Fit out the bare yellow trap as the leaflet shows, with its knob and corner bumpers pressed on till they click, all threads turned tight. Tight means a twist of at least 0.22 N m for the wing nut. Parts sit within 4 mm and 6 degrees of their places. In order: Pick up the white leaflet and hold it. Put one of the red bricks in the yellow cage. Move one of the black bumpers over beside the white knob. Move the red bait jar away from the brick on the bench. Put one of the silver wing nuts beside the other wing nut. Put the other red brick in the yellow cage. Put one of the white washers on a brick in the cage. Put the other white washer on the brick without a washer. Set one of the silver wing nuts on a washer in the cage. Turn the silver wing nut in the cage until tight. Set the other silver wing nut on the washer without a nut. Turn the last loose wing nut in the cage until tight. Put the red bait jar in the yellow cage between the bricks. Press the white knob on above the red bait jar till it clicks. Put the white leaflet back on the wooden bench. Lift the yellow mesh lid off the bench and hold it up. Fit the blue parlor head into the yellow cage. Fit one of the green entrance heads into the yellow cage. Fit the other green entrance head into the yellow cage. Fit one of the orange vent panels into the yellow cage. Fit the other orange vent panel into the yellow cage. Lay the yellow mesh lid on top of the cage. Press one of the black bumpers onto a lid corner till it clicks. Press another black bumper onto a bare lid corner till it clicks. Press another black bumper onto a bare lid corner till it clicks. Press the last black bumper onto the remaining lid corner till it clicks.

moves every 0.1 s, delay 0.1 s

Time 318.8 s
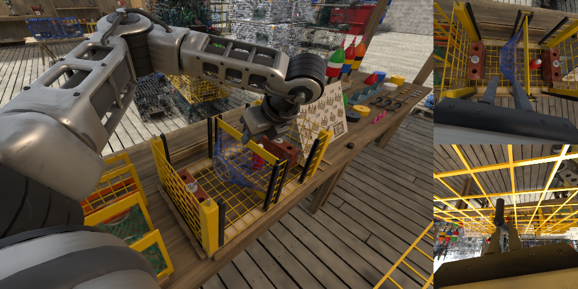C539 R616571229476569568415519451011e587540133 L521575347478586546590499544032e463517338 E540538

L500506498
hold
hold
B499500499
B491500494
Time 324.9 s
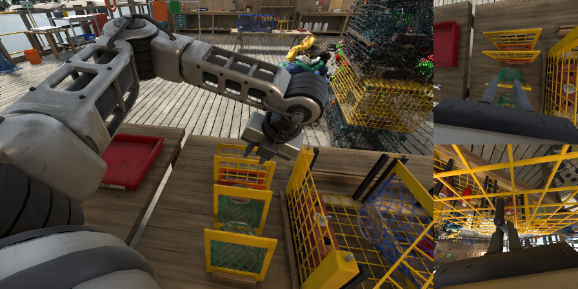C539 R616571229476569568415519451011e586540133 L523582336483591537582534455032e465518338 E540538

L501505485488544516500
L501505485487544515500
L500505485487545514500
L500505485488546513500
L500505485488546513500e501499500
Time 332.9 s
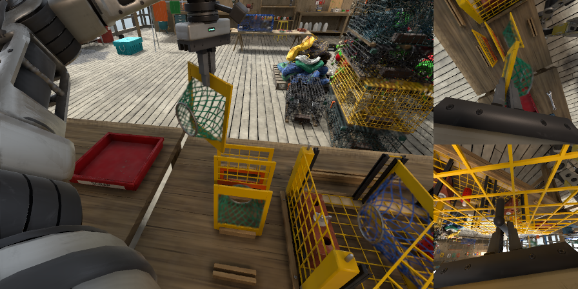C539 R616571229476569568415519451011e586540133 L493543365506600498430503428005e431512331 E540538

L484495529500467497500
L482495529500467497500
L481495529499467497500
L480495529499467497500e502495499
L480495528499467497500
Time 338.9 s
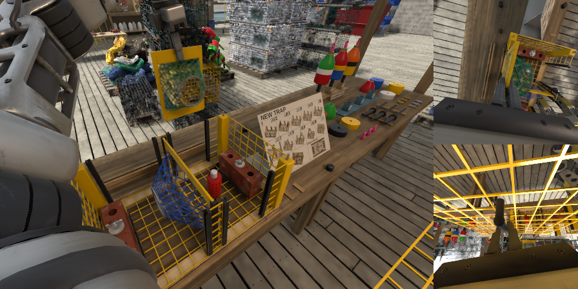C539 R616571229476569568415519451011e586539133 L472539400514598510557500418005e436510332 E540538

L503518500
L503514500
L502508500
hold
hold
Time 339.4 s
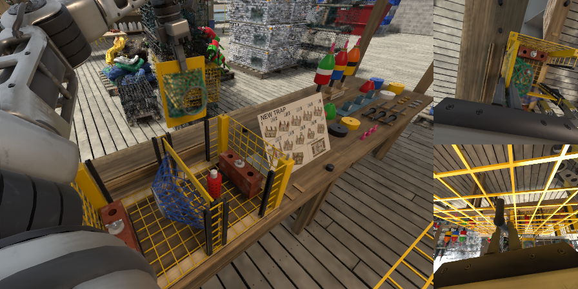C539 R616571229476569568415519451011e587539133 L473545400514598510557500418005e435513333 E540538

L499499500
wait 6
L499499499
hold
hold
hold
L499507501500501499500
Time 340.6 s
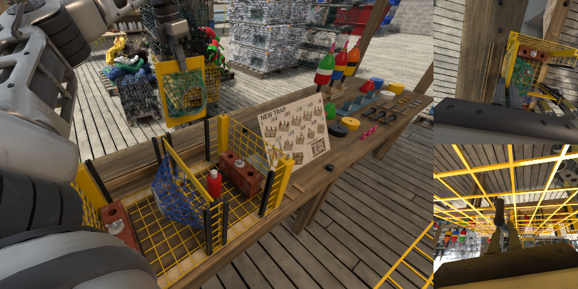C539 R616571229476569568415519451011e587539133 L473545399514598510557500418005e434513332 E540538

L499513501500501498500
L499514501
L500512500
L501513499
L500517499
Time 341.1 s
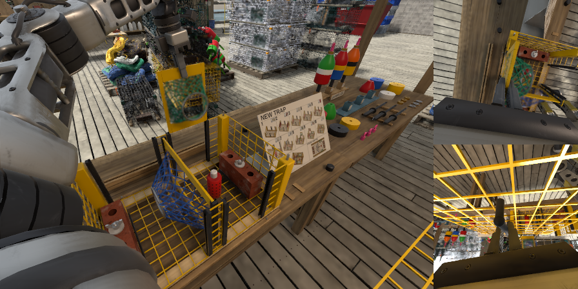C539 R616571229476569568415519451011e587539133 L473552400515598510557500418005e432516332 E540538

L500527500
L500536500
L500541500
L500543500
L500544500
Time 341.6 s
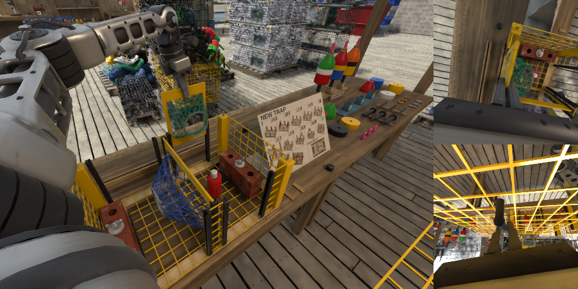C539 R616571229476569568415519451011e587540133 L473569400515598510557500418005e428522332 E540538

L500544500
L501544500e500510501
L501543500e501508500
L501537500
L500531500
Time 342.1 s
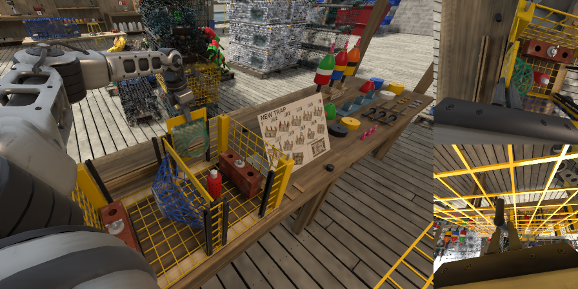C539 R616571229476569568415519451011e587539133 L473594400515598510557500418005e428529333 E540538

L500523500
L500517500
L501513500
L500512500500500499527
L500508500
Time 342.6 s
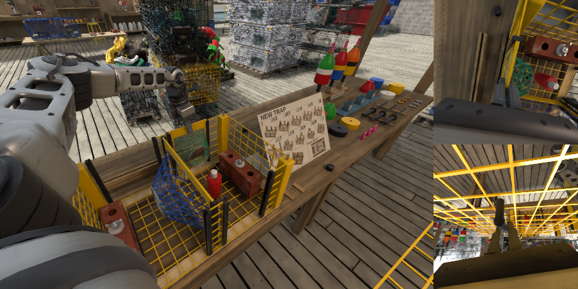C539 R616571229476569568415519451011e587539133 L473604400516598510557500418020e429533334 E540538

hold
hold
hold
hold
L499489500
L499477500
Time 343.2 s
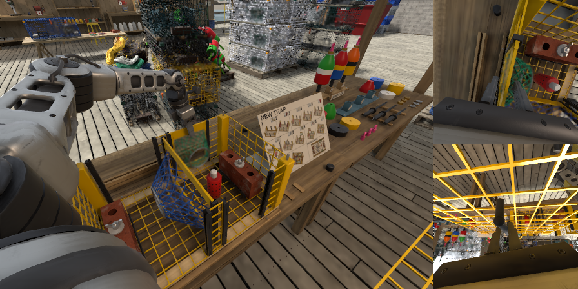C539 R616571229476569568415519451011e587539133 L473603400516598510557499418032e429532333 E540538

L500466499
L500462493
L497470475
L494482455
L493489445
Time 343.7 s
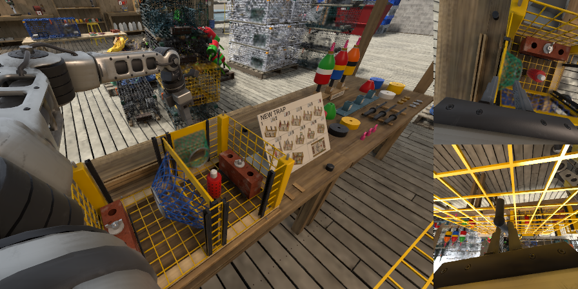C539 R616571229476569568415519451011e586539133 L472588392516598510557500418032e422529330 E540538

L494491444500500500500
L495492449
L495494456
L496501469
L498508481
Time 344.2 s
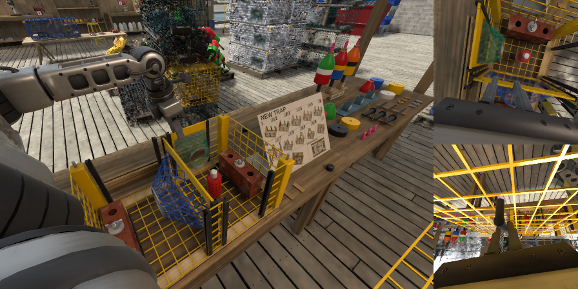C539 R616571229476569568415519451011e587539133 L469584365516598511557500418032e403534315 E540538

L500508491
hold
hold
L499500500
B499500500
B493500504
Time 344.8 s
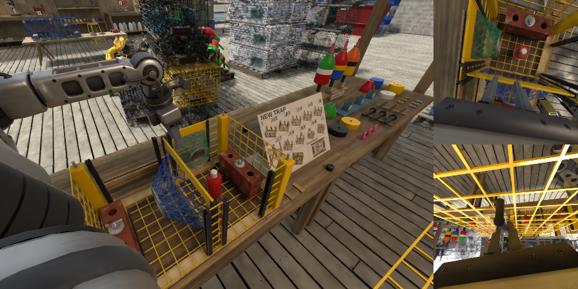C539 R616571229476569568415519451011e587539133 L469586363516598511557500418032e402535314 E540538

B481500510
B467500518
B455499524
B447498529
B441498532
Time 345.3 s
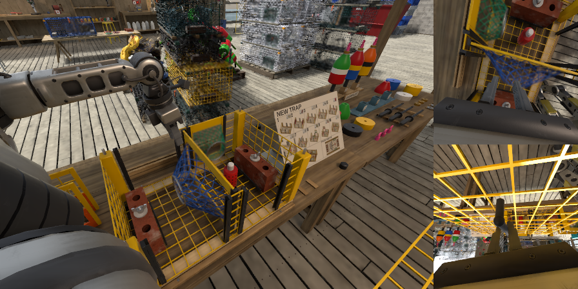C539 R616571229476569568415519450011e587539133 L469586363516598510557500418032e402535314 E540538

L499500499 B438498534
R499498500 B438498534
B441498532
B448499528
B457499524
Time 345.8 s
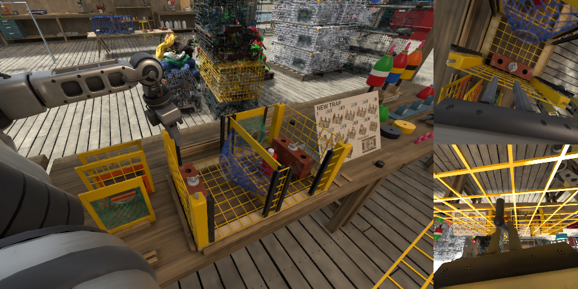C539 R616571229476569568415519451011e588539135 L469586363516598511557500418032e405535317 E540538

B468499518
R501499500 L502500501 B481500511
L502500501 B496500506
B511500513
B526501529
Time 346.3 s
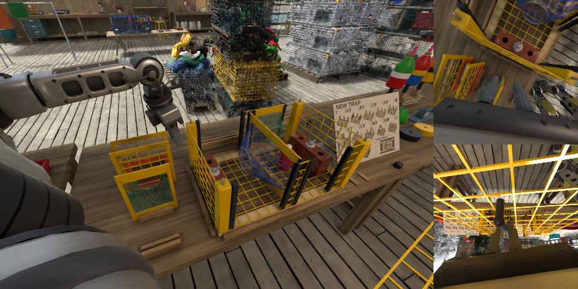C539 R616571229476569568415519451011e587540133 L469586363516598511557500418032e403535315 E540538

R501499502 L499501502 B539502546
B548502558
R500499502 B551503563
B549503560
R499498500 B541502550
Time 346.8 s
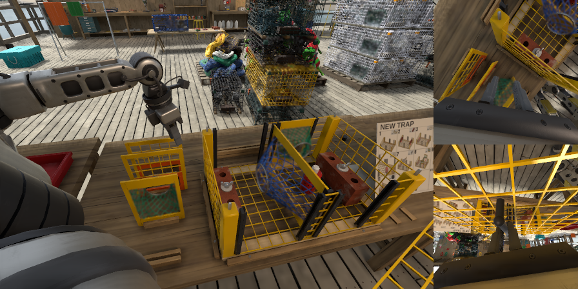C539 R616571229476569568415519450011e583539129 L469586363516598511557500418032e402535314 E540538

B528501535
R499498497 B513501517
R499497495 L500499498
hold
hold
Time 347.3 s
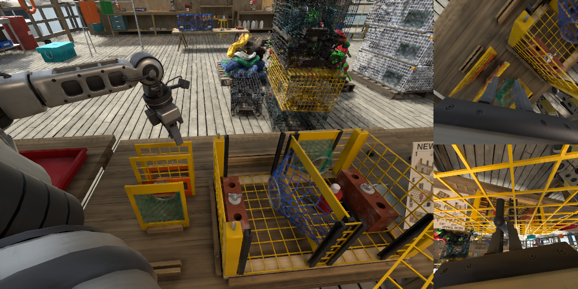C539 R616571228476569568415519451011e587539133 L469586363516598511557499418032e402535314 E540538

R500499501
hold
hold
hold
L498503490501505497500
L495506479502511493500
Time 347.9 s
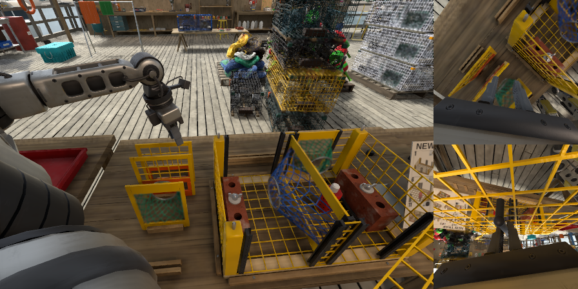C539 R616571229476569568415519451011e587539133 L469586363516598511557500418032e402535314 E540538

L491509468502517488500
L490511461502521485503
L490511459503522485500e476518450
L491510461503521486500e482519452
L493508469502517489500e489515463
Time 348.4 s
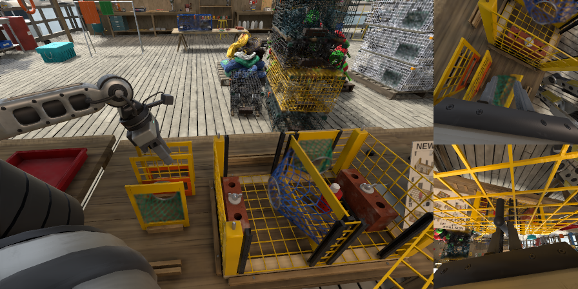C539 R616571229476569568415519451011e587539133 L465591344542591505524495403035e388544289 E540538

L495505479501512493500
L497503489500506497500
L499501497500502499500
hold
hold
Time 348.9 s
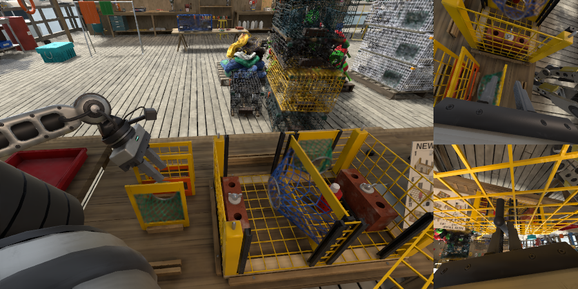C539 R616571229476569568415519451011e587539133 L463593336550586500508495400035e387546282 E540538

hold
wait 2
L494509499
L488517498501500500500
L486522498502499500500
L488523499e499505489
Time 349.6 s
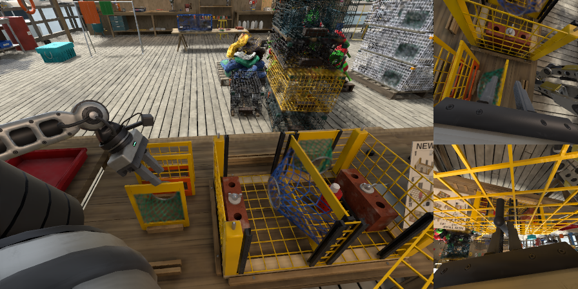C539 R616571229476569568415519451011e587539133 L460598335550586501509496400035e386546280 E540538

L493523499501500500500
L498521500
L499519500
L500515500
L500509500
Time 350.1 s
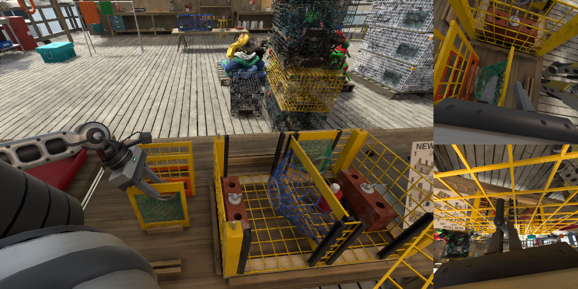C539 R616571229476569568415519451011e587539133 L457610335550586502509497400035e386548278 E540538

hold
hold
L499500499500500500465
hold
L500500500
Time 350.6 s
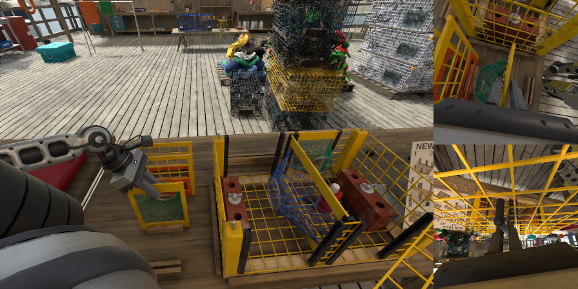C539 R616571229476569568415519451011e587539133 L457611335550586502509497400008e386548279 E540538

hold
hold
hold
L500490501e499502496
L500478501e499501495
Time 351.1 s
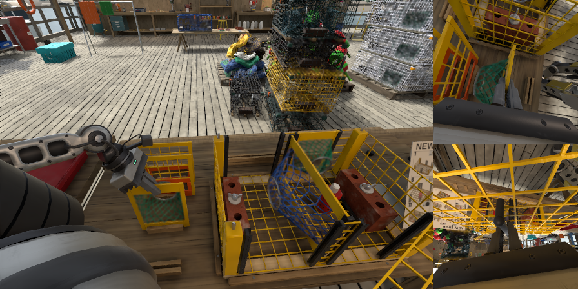C539 R616571229476569568415519451011e587539133 L457611335550586502509497400006e386548279 E540538

L502469501e499499497
L504464500e500499499
L508457499500500501500e500498504
L513451498e501496511
L516447497e503495517
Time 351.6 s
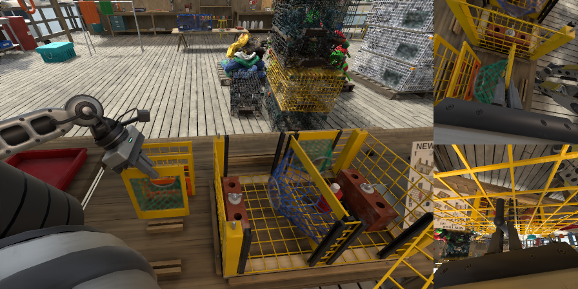C539 R616571229476569568415519451011e587539133 L460591335549587502509497400006e386547278 E540538

L517444496500500501500e505494523
L517444496e508492529
L518444496500500501500e510491534
L519444496
L523447496499501501500
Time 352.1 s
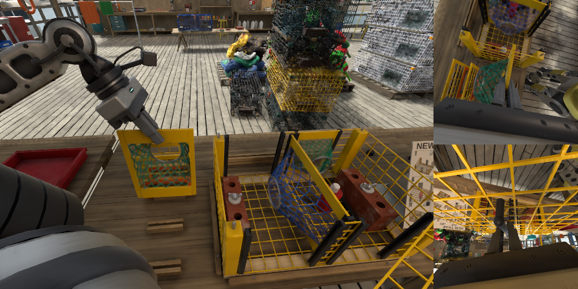C539 R616570229476569568415519451011e587539133 L471557332547588502510497401006e391541296 E540538

L532455494
L543466491500500501500
L551480489501500501500
L556491489501500501500
L557498489501500501500e543474535
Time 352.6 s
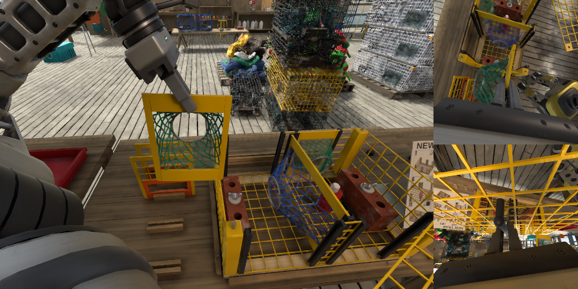C539 R616570229476569568415519451011e587539133 L491542328544590501509497400006e403531315 E540538

L558500488501500501500e546473531
L558500488501499501500
L557500488501499501500
L557500489501500501500
L558500489
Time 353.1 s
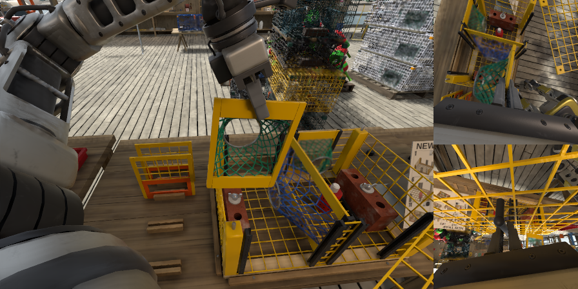C539 R616571229476569568415519451011e587539133 L526542321541591503509499400006e436516334 E540538

L558501489e557483507
L558501489501500499500
L558501489502500498500
L559502489501500497500
L559502489500500496500
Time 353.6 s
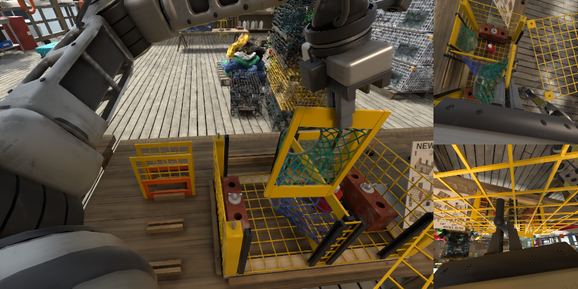C539 R616571229476569568415519451011e587539133 L558542314543590503509500400006e467509335 E540538

L559502490501500496500
L559502490501499497500
L558502490501499497500
L555502490501500496500
L550501492
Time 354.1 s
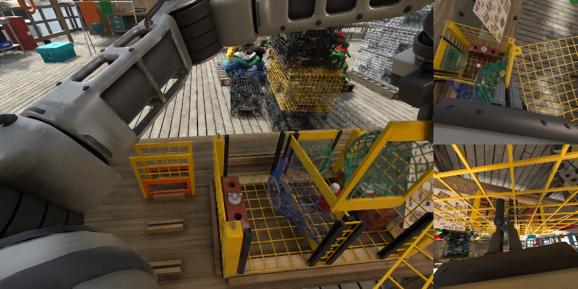C539 R616571229476569568415519451011e586539133 L589544308548588504509499400006e495509325 E540538

L539500495501500497500
L527500497
L514500501
hold
L500499501
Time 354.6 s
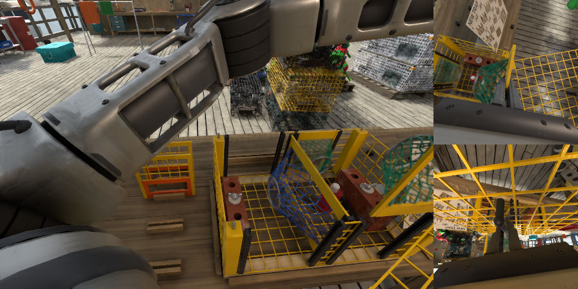C539 R616571228477569568414519452011e586539133 L602544306549587505510501400006e506510318 E540538

hold
hold
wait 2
L500506499499501499500
L501512498499502498500
L501515498
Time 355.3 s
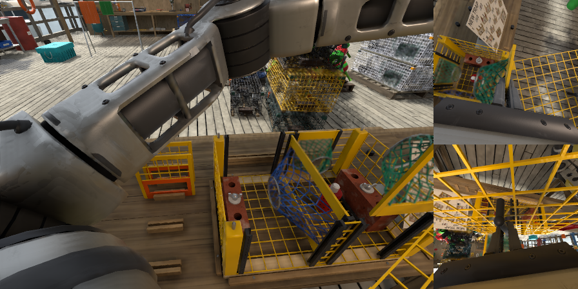C539 R616571228477570568414519452011e586539133 L602545306549587505510501400006e505511318 E540538

L500513498
L499514498
L500517499
L501527499e498511505
L500537499e499516506
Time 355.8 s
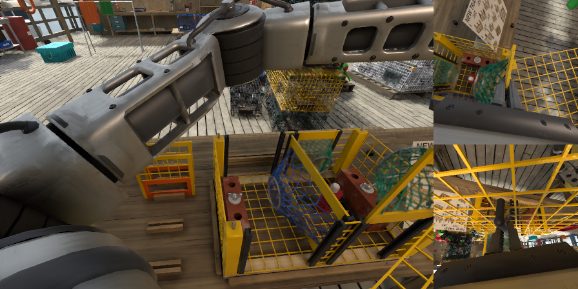C539 R616571228477570567414518452011e586539133 L602554306550586505509501400006e505516320 E540538

L500542498e499519506
L500545499e502520504
L501545499
L501545499
L501545499499500500500
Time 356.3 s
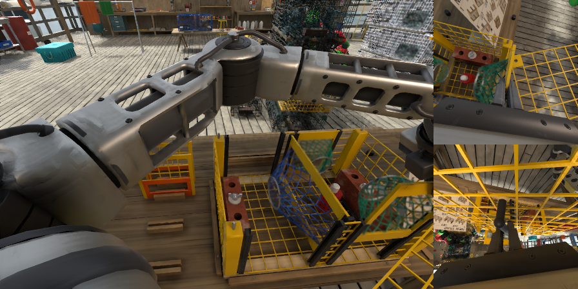C539 R616571228477570567415519451011e587539133 L602575306550586505509500400006e505524322 E540538

L501544499
L501539499
L501533499
L502525499
L502518499
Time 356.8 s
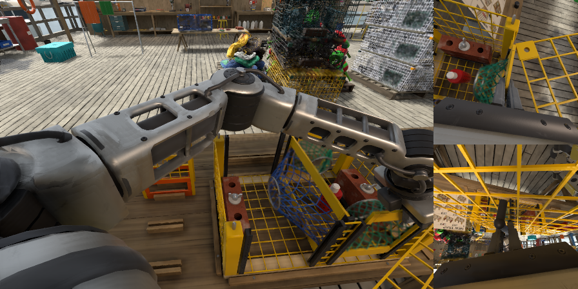C539 R616571229476570568415519451011e587539133 L602598306550586504509500400006e507537322 E540538

L502515499
L502515499500501500526
L502510498
L500505499500500501500
hold
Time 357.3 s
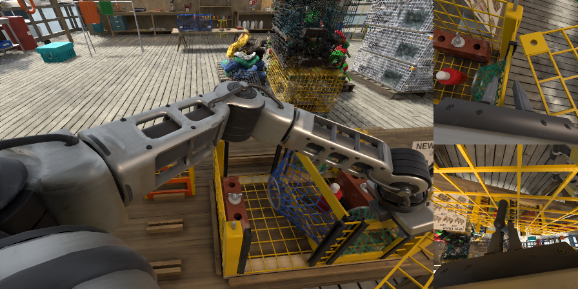C539 R616571228476571567415519450011e587539133 L603605305551586504508499400032e507540321 E540538

hold
L500500501
hold
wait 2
L500488500
L498476502
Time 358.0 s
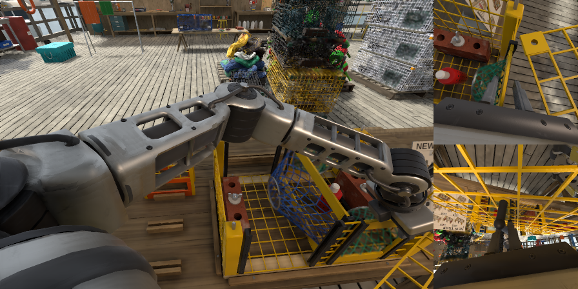C539 R616571228476570567415519450011e587539133 L602604305550586504508499400032e507539321 E540538

L486471508500500501500
L472474516
L459483524500499502500
L449492529501499503500
L445496531501500503500e449491524
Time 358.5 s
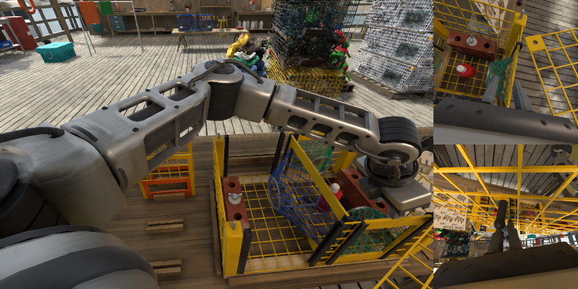C539 R616571229476569568415519451011e587539133 L592592311549587504509500400032e496532329 E540538

L445498532e446492520
L445499532499500502500e446494515
L445500531
L446500531
L445500531499500500503
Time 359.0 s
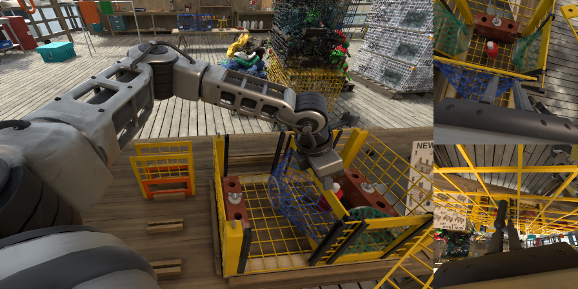C539 R616570229476569568415519451011e587539133 L562590328546589504509500400032e467528339 E540538

L445500531
L446500531
L446501531500501501500e451502489
Re500498500 L446501531e452501485
L446500531e457502483
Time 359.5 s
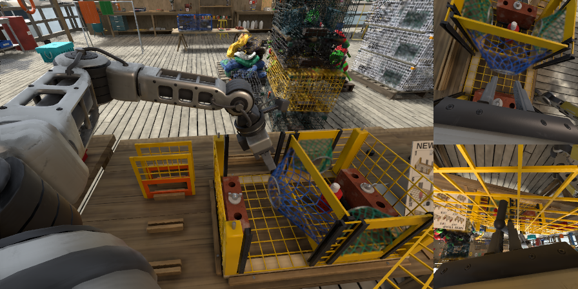C539 R616571229476569568415519451011e586539133 L533591345546589503508499400035e436531336 E540538

L446500531499500500500
L446499532
L446502531
L446503531
L447504531500500499500
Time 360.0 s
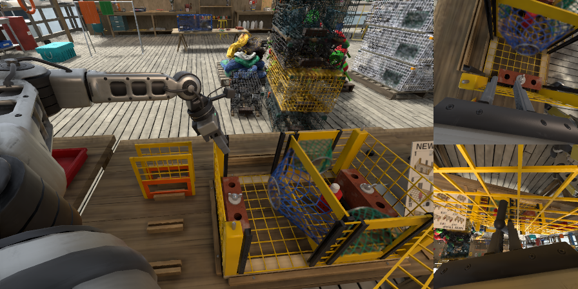C539 R616571229476569568415519451011e587539133 L501591363546589502508498400035e413534324 E540538

L447505531
L447507530501500498500
L451508529
L457507526501500498500
L468506519501500498500
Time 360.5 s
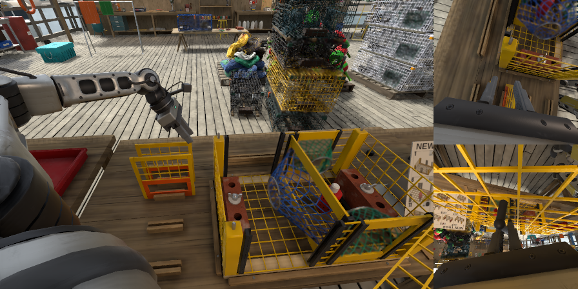C539 R616571229476569568415519451011e587539133 L475594378549587503508499400035e407535319 E540538

L477504513
L488502506
hold
hold
hold
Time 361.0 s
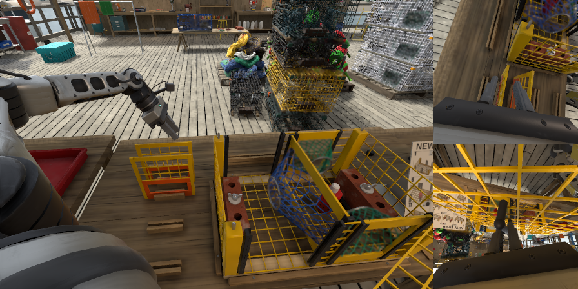C539 R616571229476569568415519451011e587539133 L464596384550586504508499400035e406535318 E540538

hold
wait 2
L490506499
L480512497501500500500
L474516496
L475518496
